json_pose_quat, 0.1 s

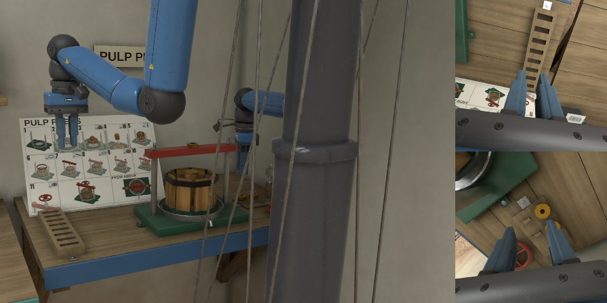R 424 -202 865, -1 0 -100, 89 -45 -1, 44. L 388 358 1002, 0 0 -100, 0 100 0, 18. Base. Camera -804 650 1270, 82 -53 -23, -53 -85 5
{"right": {"position": [0.424, -0.202, 0.865], "rotation": [0.003, -0.851, -0.525, 0.001], "gripper": 0.044}, "left": {"position": [0.388, 0.358, 1.002], "rotation": [0.001, 0.001, -1.000, 0.002], "gripper": 0.018}, "base": [0.000, 0.000, 0.000]}

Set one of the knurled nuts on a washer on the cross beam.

{"right": {"position": [0.435, -0.212, 0.817], "rotation": [0.002, -0.904, -0.428, 0.000]}}
